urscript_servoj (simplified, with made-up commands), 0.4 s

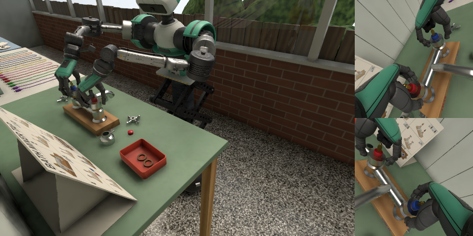R joints 115 39 -97 93 79 -61 37, 615 -90 961, -1 -2 -100, 93 37 -2, 50, tips 15 14 125, 23 79 126, 6 78 126, -10 41 59, -22 40 54. L joints 98 39 -75 89 80 -67 12, 617 87 961, -1 1 -100, -79 61 1, 49, tips 14 -13 124, 24 -78 125, 6 -77 125, -10 -43 56, -22 -41 51. Torso joints 183. Base. Camera 943 839 1380, -61 -56 -56, -66 75 -4
right: servoj([2.0021, 0.6873, -1.6886, 1.6252, 1.3766, -1.0697, 0.6408])
right: rq_move(123)
right: set_thumb([0.015, 0.014, 0.125])
right: set_index([0.023, 0.079, 0.126])
right: set_middle([0.006, 0.078, 0.126])
right: set_ring([-0.010, 0.041, 0.059])
right: set_little([-0.022, 0.040, 0.054])
left: servoj([1.7109, 0.6829, -1.3070, 1.5453, 1.3937, -1.1695, 0.2010])
left: rq_move(125)
left: set_thumb([0.014, -0.013, 0.124])
left: set_index([0.024, -0.078, 0.125])
left: set_middle([0.006, -0.077, 0.125])
left: set_ring([-0.010, -0.043, 0.056])
left: set_little([-0.022, -0.041, 0.051])
set_torso([0.183])
set_base([0.000, 0.000, 0.0000])

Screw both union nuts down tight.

right: servoj([1.8233, 0.6224, -1.4609, 1.2812, 1.9116, -1.1770, -0.5836])
right: rq_move(124)
right: set_thumb([0.015, 0.015, 0.125])
right: set_ring([-0.010, 0.040, 0.065])
right: set_little([-0.021, 0.039, 0.058])
left: servoj([1.7997, 0.5709, -1.4282, 1.6250, 0.9984, -1.4989, 1.1979])
left: rq_move(124)
left: set_thumb([0.015, -0.014, 0.124])
left: set_index([0.024, -0.079, 0.125])
left: set_middle([0.006, -0.078, 0.125])
left: set_ring([-0.010, -0.040, 0.065])
left: set_little([-0.021, -0.039, 0.058])
set_base([0.000, 0.000, -0.0001])
